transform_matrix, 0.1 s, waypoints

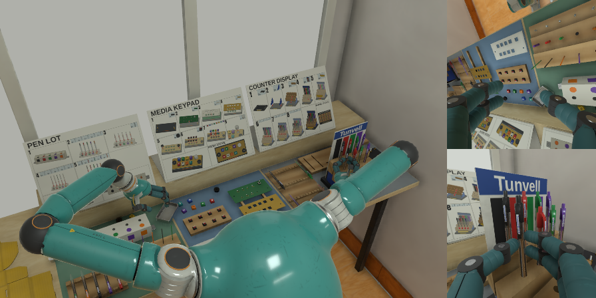R 380 -630 159, 77 -63 1, -63 -77 1, 6, tips 0 -12 145, 12 11 146, -12 12 146. L 421 160 235, 1 -50 -86, 34 82 -47, 50, tips 0 34 145, 12 -33 147, -12 -32 146. Base. Camera -542 394 1259, 69 -35 -63, -45 -89 0
right matrix: -0.002 -0.633 0.774 0.380 0.017 -0.774 -0.633 -0.630 1.000 0.012 0.013 0.159; gripper: 0.006; thumb: 0.000 -0.012 0.145; index: 0.012 0.011 0.146; middle: -0.012 0.012 0.146
left matrix: -0.942 0.336 0.009 0.421 0.286 0.816 -0.502 0.160 -0.176 -0.470 -0.865 0.235; gripper: 0.050; thumb: 0.000 0.034 0.145; index: 0.012 -0.033 0.147; middle: -0.012 -0.032 0.146
base: 0.000 0.000 0.000

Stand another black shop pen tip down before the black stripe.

right matrix: 0.000 -0.634 0.774 0.383 0.007 -0.774 -0.634 -0.633 1.000 0.006 0.004 0.157; gripper: 0.000; thumb: 0.000 -0.003 0.142; index: 0.012 0.004 0.144; middle: -0.012 0.004 0.143
left matrix: -0.942 0.334 0.013 0.422 0.283 0.817 -0.503 0.160 -0.179 -0.470 -0.864 0.235; thumb: 0.000 0.033 0.145; index: 0.012 -0.032 0.146; middle: -0.012 -0.033 0.146
base: -0.001 -0.001 0.000
